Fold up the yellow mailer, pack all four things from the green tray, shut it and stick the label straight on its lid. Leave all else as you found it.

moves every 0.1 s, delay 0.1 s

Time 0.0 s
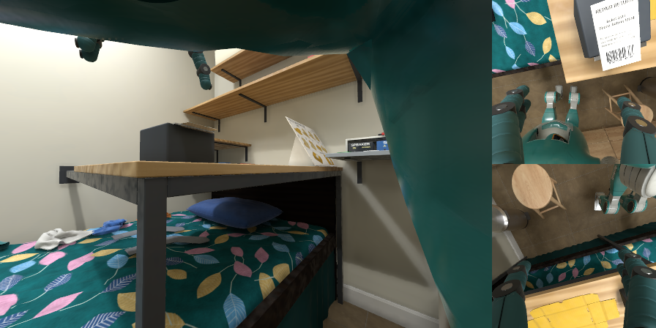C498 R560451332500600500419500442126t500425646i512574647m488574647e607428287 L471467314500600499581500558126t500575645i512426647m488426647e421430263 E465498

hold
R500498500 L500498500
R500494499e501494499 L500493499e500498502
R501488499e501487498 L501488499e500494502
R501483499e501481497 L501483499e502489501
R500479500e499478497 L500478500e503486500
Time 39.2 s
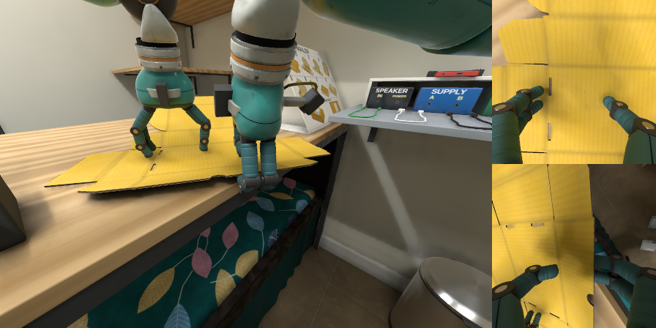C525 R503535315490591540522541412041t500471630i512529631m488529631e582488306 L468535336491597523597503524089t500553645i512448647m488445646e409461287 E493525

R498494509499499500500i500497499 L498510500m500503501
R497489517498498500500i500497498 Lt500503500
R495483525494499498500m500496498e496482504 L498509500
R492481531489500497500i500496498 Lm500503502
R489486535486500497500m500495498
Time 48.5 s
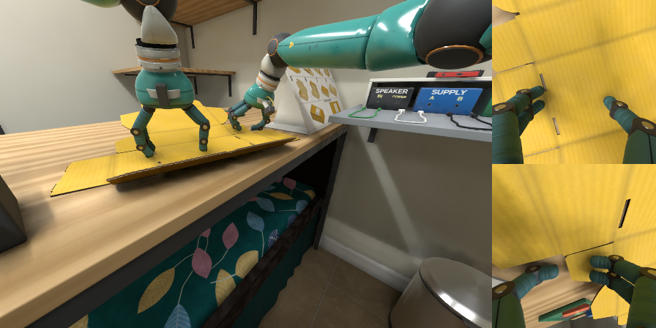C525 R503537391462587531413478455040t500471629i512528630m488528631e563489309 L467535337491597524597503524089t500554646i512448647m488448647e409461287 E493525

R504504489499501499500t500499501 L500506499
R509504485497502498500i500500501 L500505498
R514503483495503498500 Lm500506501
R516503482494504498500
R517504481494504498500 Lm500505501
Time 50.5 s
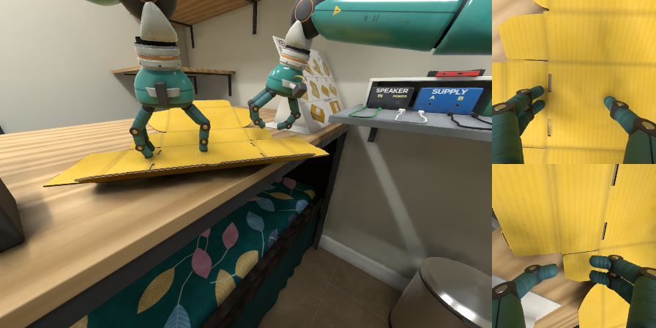C525 R519528366475595518407481469041t500470631i512528630m488528631e587488305 L467535335491597521597504524090t500554645i512448647m488448647e409461286 E493525

R499489485504484494500t500501498 L501514490
R499494485504483494500t500501499
R499497485504483494500
R499497485504484494500 Lt500499501
R499497485504484494500
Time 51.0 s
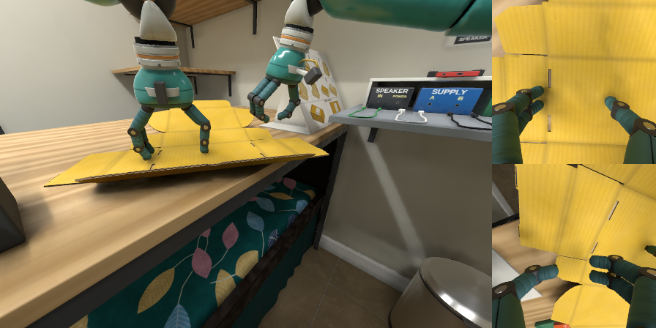C525 R519523357480596519419495441040t500471629i512528630m488528631e590484305 L468535334493598518597503524091t500555645i512448647m488446646e409461286 E493525

R499496485504483494500
R500496485504483494500
R500497485504484494500 Lt500498501m500502502
R499497485504484494500
R499497485504484494500
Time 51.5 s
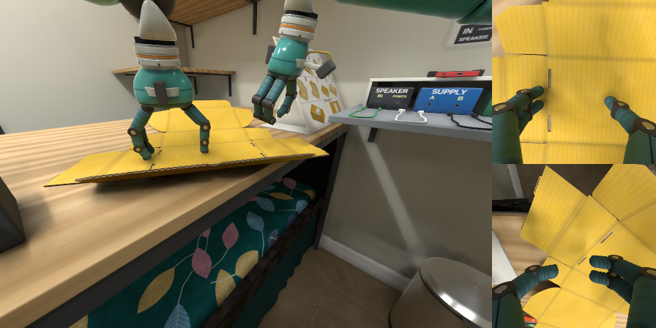C525 R519522349485596522442509419040t500471629i512528630m488528631e593482304 L468535334493598518597503524091t500555646i512448647m488446646e409461286 E493525

R499497485504483494500
R500497485504483494500 Lm500503501
R500497485504484494500 Lt500498500
R499497485504484494500
R499497485504484494500 Lt500497500
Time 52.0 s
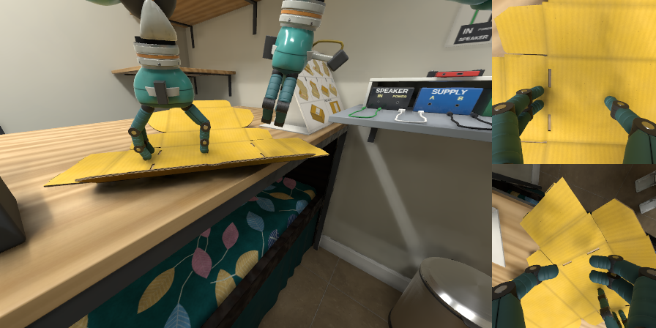C525 R519520340489596526472522407040t500471629i512528630m488528631e595479303 L468535334493598518597503524091t500555646i512448647m488446647e409461286 E493525

R499497484504484494500
R498498483504484494500
R497499482504483494500 Lt500497501m500504501
R495501478504483494500
R492503474505485495500
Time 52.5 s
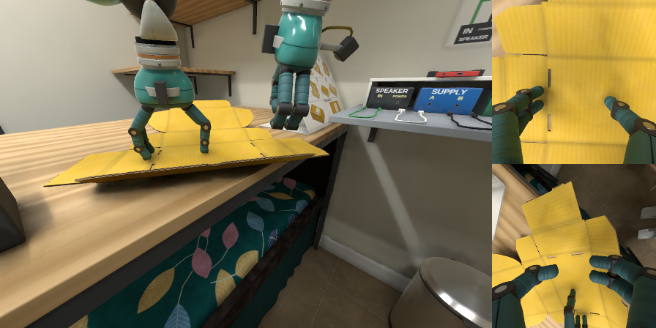C525 R518518330491595531506531405040t500471629i512528630m488528631e596477303 L468535334492598518597503524091t500555645i512448647m488446646e409461287 E493525

R485509468505488496500
R479515463505491497500 L499513494497500501500t500496501
R476520466505495499500e473512509 Lm500505502
R477523475e473515507
R483524492501500500500e482516503
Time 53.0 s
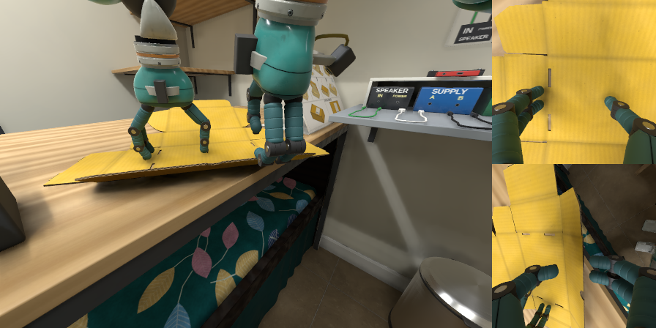C525 R509524314490592538524539411040t500471629i512528630m488528631e588480306 L468535334493598518597503524091t500555645i512448647m488446647e409461287 E493525

R489523508e492513499 Lm500505501
R493515517e498507499 L499514495t500495501
R494506519500500501500e500501500
R496501512
hold
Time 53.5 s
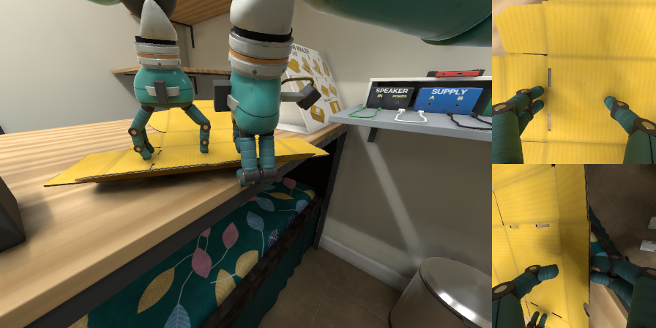C525 R503534318490591539523540412040t500471629i512528630m488528631e582486307 L468535334493598518597503524091t500555646i512448647m488446647e409461287 E493525

R500500501
hold
L499514496
L498514500499500502500m500506500
L496515506501499503500
L494515511502499503500
R499500503 L493515515501498504500m500507501
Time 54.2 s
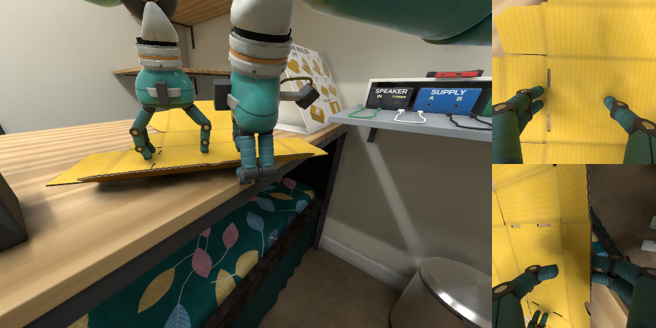C525 R503533318489591539523541412040t500471629i512528630m488528631e582486307 L468535335492598519597503524090t500554646i512448647m488446646e409461287 E493525

R496494509498500499500 L494516512500498504500
R493487515496500499500 Lt500495501
R492485521492500498500
R492487527489500497500
R492492530489500497500i500499500
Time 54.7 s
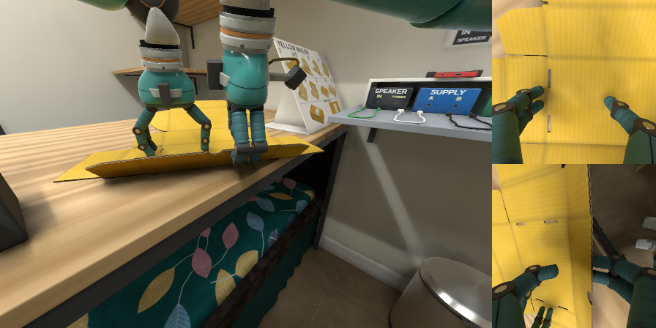C525 R500528324492595531524532408041t500471629i512529630m488529631e579482309 L467535338492597521597503525090t500555645i512448647m488447646e410462288 E493525

R492498528490500497500 L495516502499499503500m500507502
R495500519m500498499
Rm500497499 Lt500494501
R500502504500500500500i500497500m500496499 L496516502
hold
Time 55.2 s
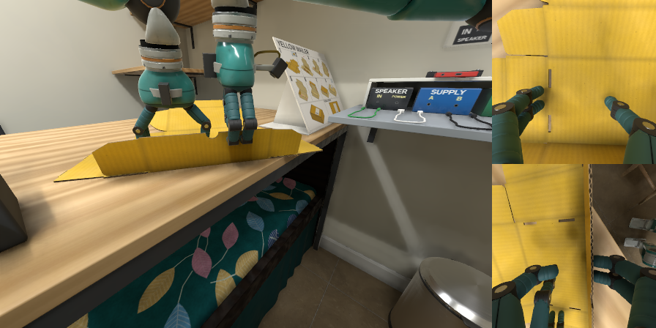C525 R498526332495598520525520405042t500471629i512530631m488530631e573479310 L467535338491597521597503525090t500555645i512448647m488447646e410462288 E493525

Ri500497500 L496516501
R500503505499501500500i500497500m500496499 L496516499497500502500
R500504507498502500500i500497500 L497516496495500501500
R500505507498502499500i500497500m500495500 L498516494493500500500
Ri500497500 L499516491493501500500t500493501
L499516488493501500500
